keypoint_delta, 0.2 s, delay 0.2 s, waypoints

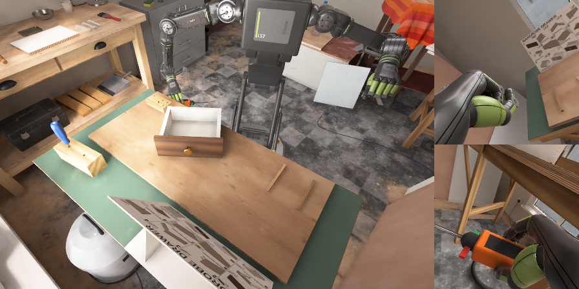R -205 925 1177, 30 91 -29, 14 -34 -93, 36, tips 14 21 124, 24 72 126, 6 72 125, -10 43 56, -22 42 51. L 521 496 645, -23 86 -45, 41 51 76, 0, tips 35 -65 102, 21 -42 64, 5 -40 64, -10 -37 59, -22 -38 54. Base. Camera 1594, 1 74 67, 100 -1 0

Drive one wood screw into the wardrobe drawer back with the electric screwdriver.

R500492500502494485497505515t507546479i497476493m499478491r501499501l501500500 L500492500t500500500i500500500m500500499r500500500l500500500 B500500500
